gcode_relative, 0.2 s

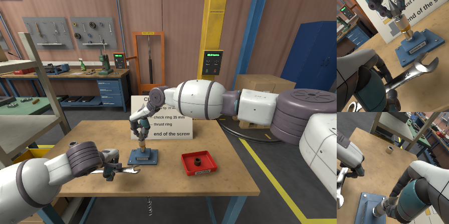R 749 235 164, 0 -1 -100, 21 98 -1, 7, tips 20 37 153, 24 73 154, 9 56 78. L 593 326 52, 1 6 -100, -98 -20 -2, 7, tips 25 -39 133, 26 -77 135, 9 -55 79. Base. Camera 215 12 592, 88 13 -47, 14 -99 0

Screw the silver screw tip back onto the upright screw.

T1 G91 G1 X0.2 Y-0.9 Z-0.9 A-0.1 B0.1 C-12.5 S0.0
T2 G91 G1 X0.0 Y0.0 Z0.0 A0.0 B0.0 C0.0 S0.0
